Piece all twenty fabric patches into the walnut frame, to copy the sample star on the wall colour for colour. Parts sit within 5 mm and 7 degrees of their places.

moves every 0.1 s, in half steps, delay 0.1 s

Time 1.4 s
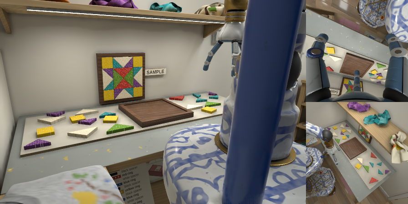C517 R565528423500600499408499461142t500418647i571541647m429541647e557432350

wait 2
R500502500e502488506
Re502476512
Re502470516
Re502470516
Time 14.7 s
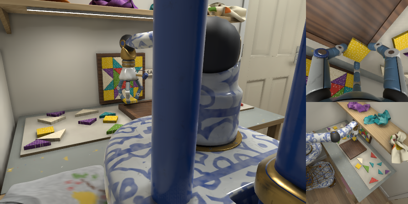C517 R473572482500600499414500449059t500465647i533519647m467519647e535499430

R500502500
hold
hold
hold
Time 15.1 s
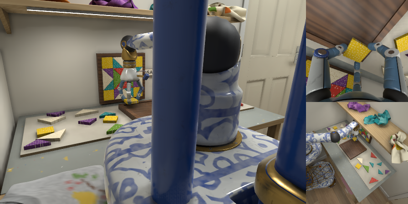C517 R474572482500600500414500449059t500465646i534519647m467519646e535500430

R500502496500496500500
R500504492500490502500
R502506494t500503500i493498498
R502508498e506510500
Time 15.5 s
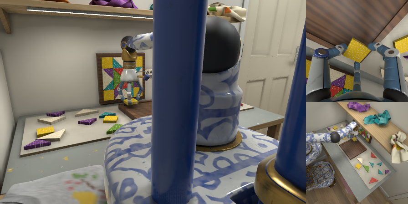C517 R474573481500600500416500446059t500465646i533519647m467519646e536500430

R500514500e500516502
R498518500
R496514500
R494504502
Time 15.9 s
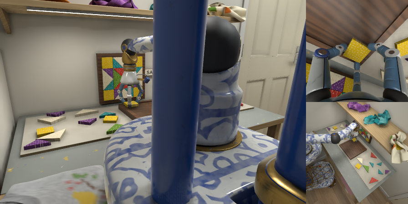C517 R474576481500600500416499445059t500465647i533520646m467519646e537502431

R496500502
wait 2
Rt500501500i497499500m503499500
Rt500501500i499500500m500500501
Rt500499500i501501500m499501500
Rt500498500i501501500m499501500
Rt500497500i502501500m498501500
Rt500497500i502502500m497502500
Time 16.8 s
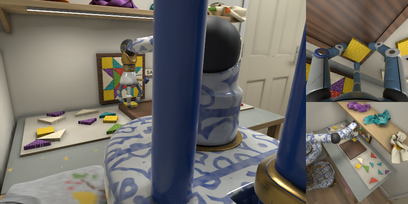C517 R473576482500600500416500446062t500463647i535520647m466520647e536503431

Rt500493500i506504500m495503500
Ri504503500m497502500
Rt500496499i502501500
hold
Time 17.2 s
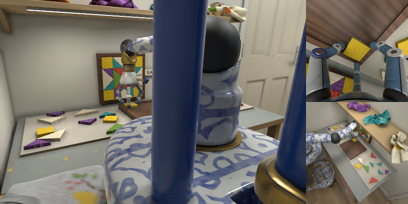C517 R473576482500600500416500445072t500457647i539523647m462522647e536503431

R500490500i499499500
R500474500
R492472492
R476486477
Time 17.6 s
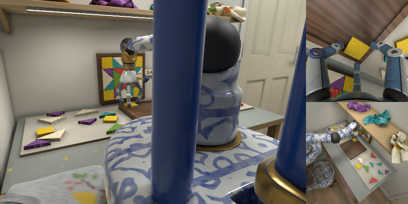C517 R473574482500600500416500446073t500455646i539523647m462522647e536501431

R459498461e486498502
R441500445e480500502
R426498428e470494501
R418498420500502500500e460494501
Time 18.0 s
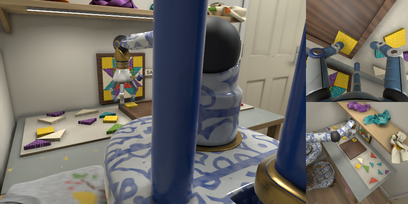C517 R465572474500600500416500446073t500455646i539522647m462522647e533500431

R414500416e448496501
R410500416e440498499
R410500416498502500500e436496495
R412500414e430502492
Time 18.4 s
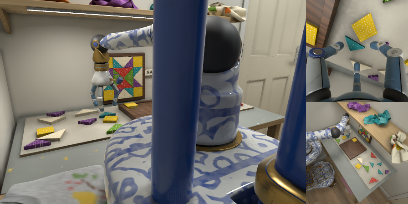C517 R446572456500600500416501446073t500455646i539522647m462522647e523498431

R412498414e430502488
R412498414500500502500e426500484
R412500414e422504480
R412500416e419508474
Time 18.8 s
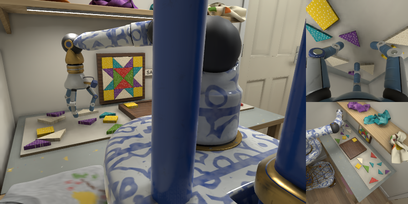C517 R427572437501600500415501447073t500455646i539522647m462522647e506498428

R418500422500502502500
R431504432
R451504451
R471506471
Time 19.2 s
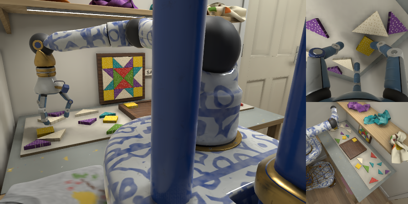C517 R409573420501600500414501448073t500455646i539522647m462522647e490499422

R486506488
R496504496
hold
hold
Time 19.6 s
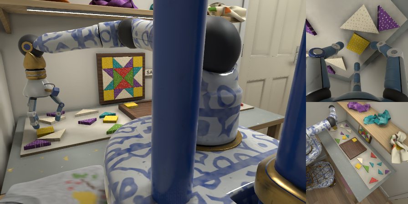C517 R405574416500600500415500448073t500455646i539522647m462522647e485499420

hold
R500500500
hold
R500512500
R502530500500502500500e498524502
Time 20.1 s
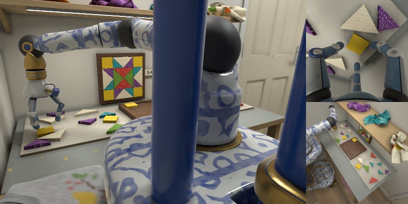C517 R405574416500600500415500448073t500455646i539522647m462522647e486499420

R502538500
R502532502
R500520500
R500508500
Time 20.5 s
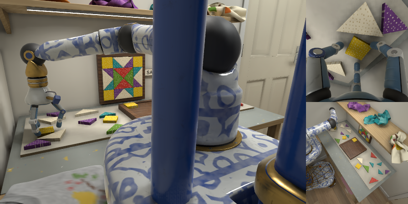C517 R405581416500600500414500449073t500455646i539522647m462522647e485504420

hold
hold
hold
Rt500505500i495497500m505497500
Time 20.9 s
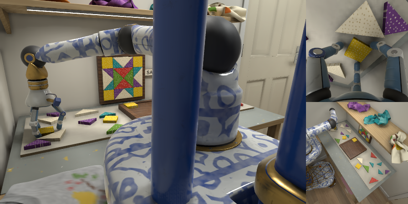C517 R405582416500600500414500449073t500455646i539522647m462522647e485504420

Rt500511500i490495500m510494500
Rt500512500i489494500m511494500
Rt500512500i489494500m511494500
Rt500501500i497499499m503499499
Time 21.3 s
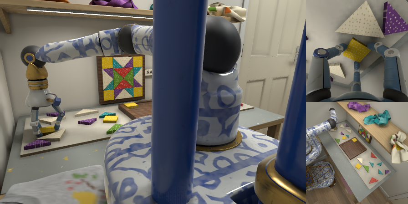C517 R405582416500600500414500449059t500464647i534519647m467518648e485504420

Rt500502499i494497498m506497498
R500492500
R500474500m507497498
R510460502t500503499i494498498
R530452509
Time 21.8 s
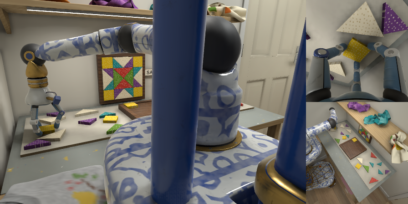C517 R405579416500600500414500449059t500464647i534518647m467518647e486503420

R554458519498500500500e555476525
R577474528e573484532
R595488534e589484532
R609496538e605490530
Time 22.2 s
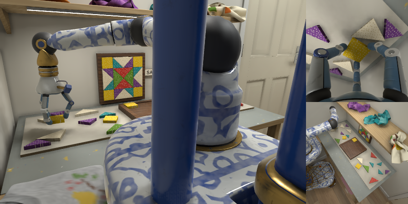C517 R416571420499600500414499449059t500464647i534518647m467518647e497497425

R617498541e611494524
R619500543e614488515
R617500543e612492506
R619500543e612494498
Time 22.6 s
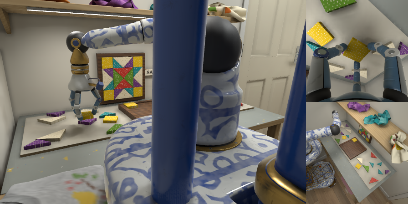C517 R440571428499600500414499449059t500464647i534518646m468518647e521494430

R619500541e606494490
R619502541e604494482
R619500543e605494474
R617500543e599494468
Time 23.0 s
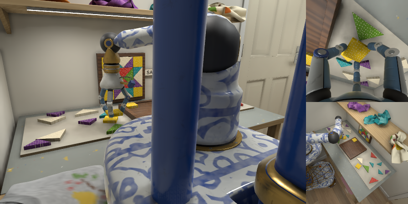C517 R466571437499600500414499449059t500464647i534518646m468518647e546493428

R607500538500502498500e583498468
R589502530e569502470
R566504521
R540506513
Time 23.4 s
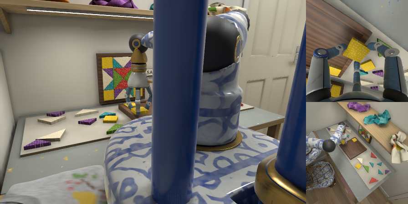C517 R489571446499600500414499449059t500464647i534518646m468518647e566493421

R518506508i493499499m506498498
R506504504500500498500
hold
hold
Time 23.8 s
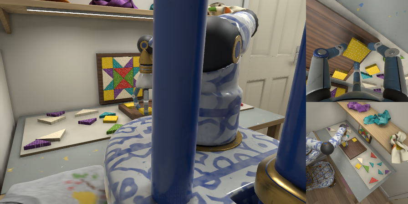C517 R495572448500600500414499449059t500464647i533519647m467518647e569493419

R500506496500494500500
R502514494500490500500
R502520496
R502520498500498500500
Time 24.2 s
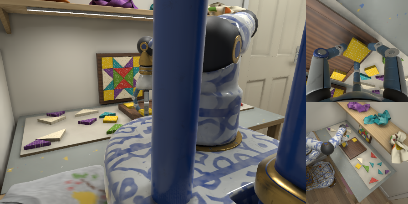C517 R495574447500600500416500446059t500464646i533519647m467518647e569493419

R500514496
R498506494
R498500494i494498499m507499499
hold
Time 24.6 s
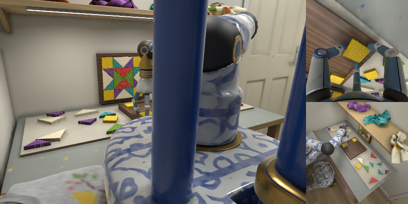C517 R495576446500600499416500446058t500464647i533519646m467518647e569495419

hold
hold
Rt500501500i497499500m504499500
Rt500499500i499500500m500499500
Ri501500500m499500500
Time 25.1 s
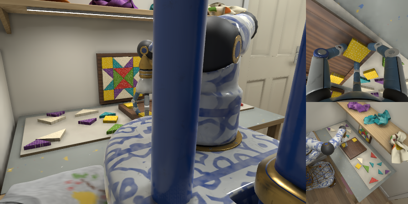C517 R495576446500600499416500446059t500464647i533519646m467519647e569495419

Rt500498500i502501500m499501500
Rt500498500i502501500m499502500
Rt500497500i503502500m498502500
Rt500494500i506504500m496503500
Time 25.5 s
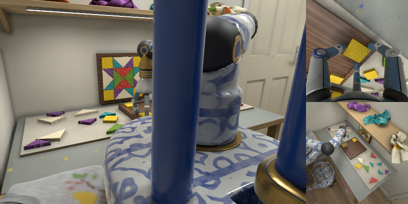C517 R495576446500600499416500446063t500462647i534520646m465519647e569495419

Ri506504500
Ri506504500
Rm498503499
R500492500i501500500m498503499
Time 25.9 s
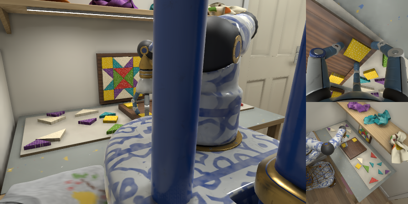C517 R495576446500600500416500446073t500457647i540523646m463520647e569494419

R500476500i499499500e500492498
R490474494500502500500i497498500m499501500e498492500
R474486485500506500500m500500501e484494508
R457496475500512498500e468496517
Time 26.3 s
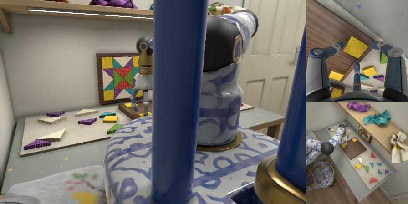C517 R493573445500600500415500447074t500456647i540523646m461523646e569493419

R437498465500520498500m501499500e449496525
R419500454500524500500m501499500e435498529
R409500446500526502500e425498528
R405500444500528502500e417498526
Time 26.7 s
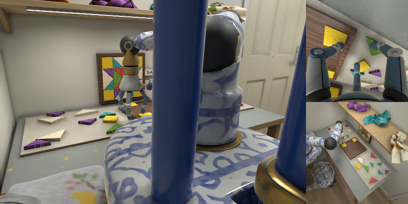C517 R478572436501600500408501460073t500456647i539522646m462522647e559492424

R403500444500528500500e409500524
R403500444500528500500e406506520
R403500442500528502500e402502512
R409500446500526502500e410502506
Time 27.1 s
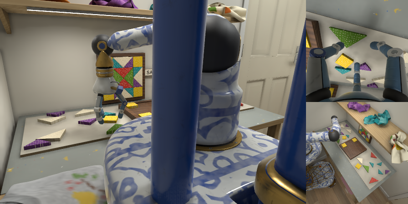C517 R457572424501600500402501481072t500456647i539522646m462522647e539492429

R425502454500522502500e426508502
R447504469500516502500
R468506481500508502500
R484506492500504502500
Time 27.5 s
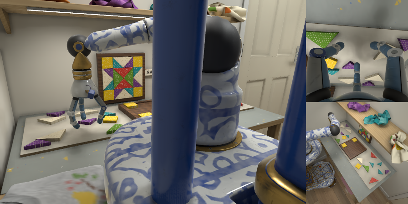C517 R443573415501600500400501495072t500456647i539522646m462522647e521493430

R494504498
R500502500
hold
hold
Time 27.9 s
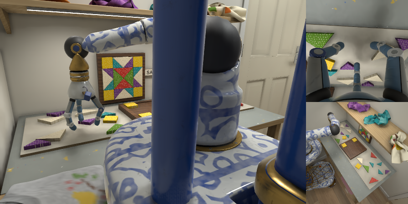C517 R442574414500600500400500497072t500456647i539522646m462522647e519494430

hold
R512492510500506500500t500505500i496498500m504497500
R526486523500514500500
R543490537500522500500t500505500i496498500m504498500
R551498545500528500500t500505500i496498500m505498500e556500501
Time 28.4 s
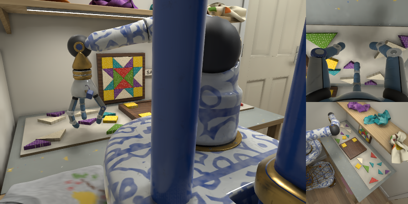C517 R444573417500600500400500502066t500460647i536521646m464520647e523492430

R551502545500528500500i496498500m504498500
R547504541500526500500i496498500
R533506529500518500500t500503499i496498499m504497499
R518506514500510500500t500501500i499499500m501499500
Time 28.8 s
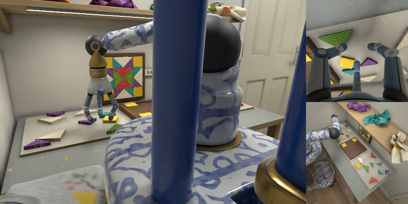C517 R455573426500600500402500522057t500464647i532519646m469518647e534491429

R508506506i499499500
hold
hold
hold
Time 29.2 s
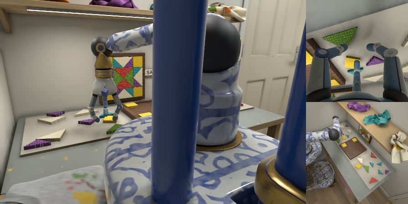C517 R457574428500600500404500526054t500465647i530517646m470517647e537491429

R484494492500492498500
R466488481500484500500e468504503
R449490471500474500500e450506503
R435496463500466500500e436508503
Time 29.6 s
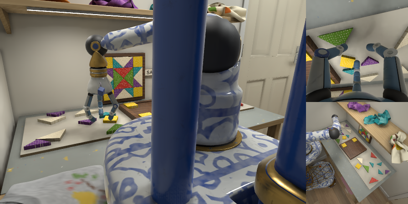C517 R453573426500600500402500518053t500465647i530517646m470517647e533492430

R423498456500462500500e424512500
R415500450500458500500e412510494
R411500448500456502500e408510488
R413500450500456502500e412514484
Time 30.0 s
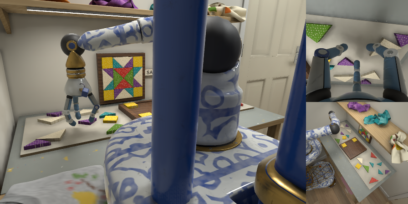C517 R435572416501600499401501488053t500465647i530517646m470517647e516494429

R427500458500462502500e424512482
R441504465500470502500e438512483
R460506477500480502500e458508487
R480506488500488502500e478508494
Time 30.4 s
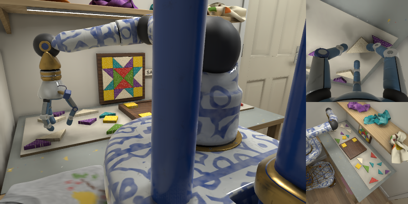C517 R420573407501600499407501462053t500465647i530517646m470517647e499496426

R492504494
R498504498
hold
hold
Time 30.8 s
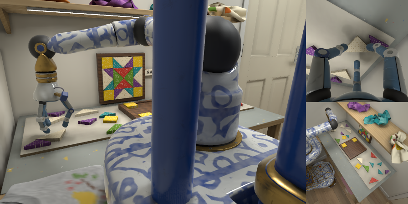C517 R419574406500600499409500459053t500465647i530517646m470517647e497497425

hold
R502520502502502500500t500501500m502499500
R502538502t500504499i496498499m505497499
R500538502500502500500t500502500i499499500m502499500
R500526500t500502500i498499500m503499500
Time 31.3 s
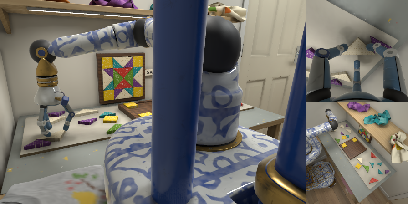C517 R419578406500600500408500460051t500467646i529517646m471516647e496499425

R502514500t500499501i500500501m499501501
Rm499501500
hold
Ri501500502
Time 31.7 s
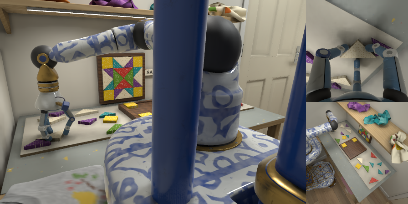C517 R419581406500600499408500461049t500467647i528516645m472516647e496500425

hold
R500502502e498508500
R500502504
R502502508i501501502
R502504510i501501502
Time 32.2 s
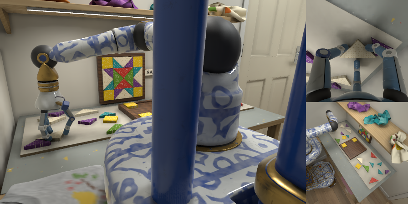C517 R419581406500600499408499461049t500467647i528516646m472516647e496501425

R502506510
R502508508
hold
Ri497498500
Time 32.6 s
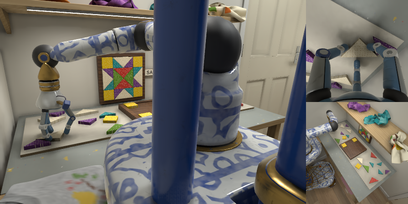C517 R419581407500600499408499461052t500467647i531518647m472516647e497501425

Ri496498500
Ri495497500
Rt500497499i498499500m497501500
R502498502t500492499i503502500m493504500
R500490500502498498500i504503500m493504500
R502486500502484498500t500495500i504502500
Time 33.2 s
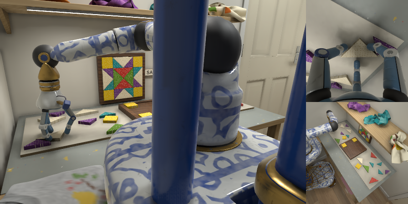C517 R419581408500600499408499461056t500464646i532518647m469518647e497501425

R504484500502470500500
R504490500502464500500e506498502
R504496502500464500500e502508502
R502502500500464500500
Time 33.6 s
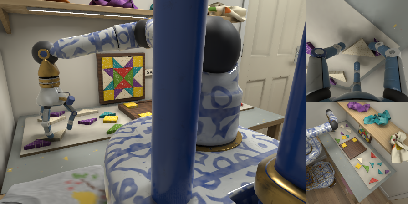C517 R420578408500600500417500444066t500459646i535520647m465520647e497500425

R502506500500464500500
R500512500500478500500
R500516500
R500514500
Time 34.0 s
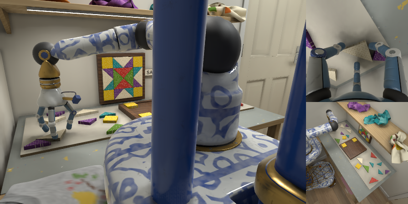C517 R420579408500600500432500426066t500459646i535520647m464520647e498501425

R500510500500500500500
R500506502
R498502504
R496500510
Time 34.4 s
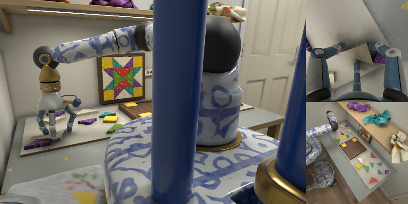C517 R420582408500600500433500426066t500459646i535520647m464520647e497502425

R492500516
R490500518
R492500518e494506498
R496500510e498508500
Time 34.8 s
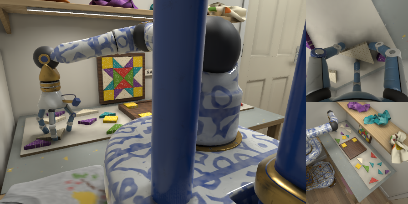C517 R418582411500600499433500426066t500459646i536520647m464520647e496502425

hold
hold
hold
R498498496500514500500
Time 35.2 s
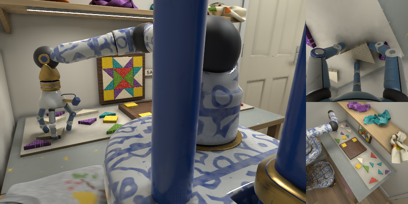C517 R418582412500600500433500426066t500459646i536520647m464520647e496503425

R496498494500530500500
R496500494500536500500
R496500494500534500500e494502498
R498498494500526500500
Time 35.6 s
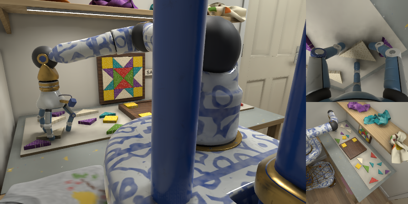C517 R417582411500600500420500440066t500459646i536520647m464520647e495502425

R498500496500518500500
hold
hold
hold
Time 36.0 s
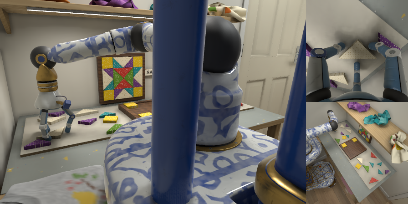C517 R416582410501600500413500451066t500459646i536520647m464520647e495502424

Rt500505500i495497500m505497500
Rt500511500i490494500m510494500
Rt500512500i489494500m510494500
Rt500512500i489494500m511494500
Rt500502500i496498499m503498499
